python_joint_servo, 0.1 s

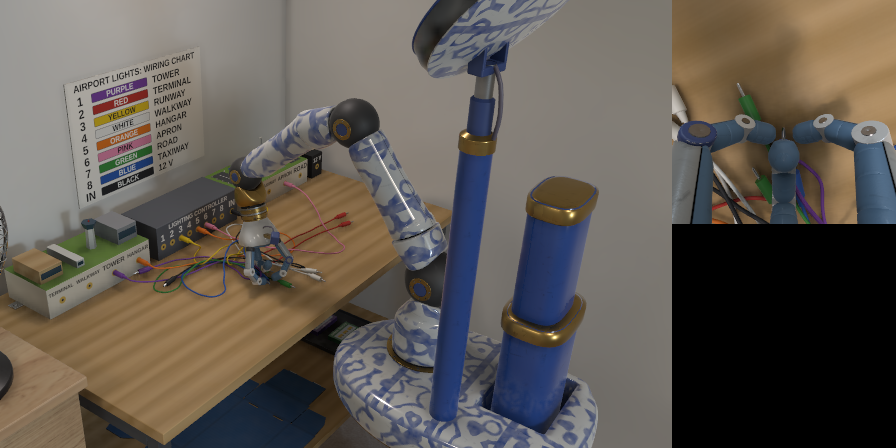R joints 0 30 1 100 5 68 -37, 454 27 8, -31 8 -95, 78 59 -20, 21, tips 0 -17 133, 15 9 133, 18 -10 95. Torso joints 393. Base. Camera -513 1217 960, 49 -74 -46, -82 -57 4
arm.servo_j([0.007, 0.526, 0.024, 1.742, 0.083, 1.191, -0.648])
arm.gripper.move(0.021)
arm.move_thumb(0.000, -0.017, 0.133)
arm.move_index(0.015, 0.009, 0.133)
arm.move_middle(0.018, -0.010, 0.095)
torso.move(0.393)
base.move(0.000, 0.000, 0.000)

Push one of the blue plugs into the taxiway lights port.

arm.servo_j([0.006, 0.530, 0.024, 1.743, 0.083, 1.186, -0.648])
arm.move_index(0.015, 0.009, 0.132)
arm.move_middle(0.018, -0.010, 0.096)
